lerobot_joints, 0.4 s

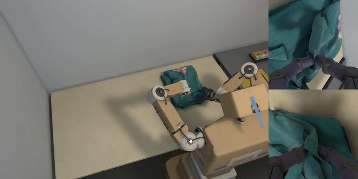R joints 112 -2 -121 119 -73 -39 31, 454 -94 65, 71 6 -71, -71 0 -71, 4, tips 0 -12 144, 0 9 144. L joints 118 21 -111 114 -48 -23 -26, 500 65 157, 61 -36 -70, 64 -29 71, 0, tips 0 10 144, 0 -5 142. Torso joints 403. Base. Camera -339 654 1409, 58 -15 -80, -28 -96 -3
{"right_j1.pos": 111.7, "right_j2.pos": -1.5, "right_j3.pos": -120.9, "right_j4.pos": 118.6, "right_j5.pos": -73.1, "right_j6.pos": -39.3, "right_j7.pos": 31.0, "right_grip.pos": 3, "right_thumb_x.pos": 0.0, "right_thumb_y.pos": -11.9, "right_thumb_z.pos": 144.1, "right_index_x.pos": 0.0, "right_index_y.pos": 8.6, "right_index_z.pos": 144.2, "left_j1.pos": 118.0, "left_j2.pos": 21.5, "left_j3.pos": -111.2, "left_j4.pos": 113.9, "left_j5.pos": -47.9, "left_j6.pos": -23.5, "left_j7.pos": -26.4, "left_grip.pos": 0, "left_thumb_x.pos": 0.0, "left_thumb_y.pos": 10.0, "left_thumb_z.pos": 143.7, "left_index_x.pos": 0.0, "left_index_y.pos": -4.7, "left_index_z.pos": 142.4, "t1.pos": 402.6, "forward.pos": 0.0, "left.pos": 0.0, "turn_left.pos": 0.0}

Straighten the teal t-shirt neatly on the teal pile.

{"right_j1.pos": 112.8, "right_j2.pos": -1.9, "right_j3.pos": -120.8, "right_j4.pos": 119.7, "right_j5.pos": -73.4, "right_j6.pos": -38.5, "right_j7.pos": 32.4, "right_grip.pos": 26, "right_thumb_x.pos": 0.0, "right_thumb_y.pos": -24.9, "right_thumb_z.pos": 146.2, "right_index_x.pos": 0.0, "right_index_y.pos": 24.3, "right_index_z.pos": 146.9, "left_j1.pos": 118.0, "left_j2.pos": 21.5, "left_j3.pos": -111.2, "left_j4.pos": 113.9, "left_j5.pos": -47.9, "left_j6.pos": -23.5, "left_j7.pos": -26.4, "left_grip.pos": 0, "left_thumb_x.pos": 0.0, "left_thumb_y.pos": -13.9, "left_thumb_z.pos": 129.7, "left_index_x.pos": 0.0, "left_index_y.pos": 24.8, "left_index_z.pos": 123.1, "t1.pos": 402.5, "forward.pos": 0.0, "left.pos": 0.0, "turn_left.pos": 0.0}
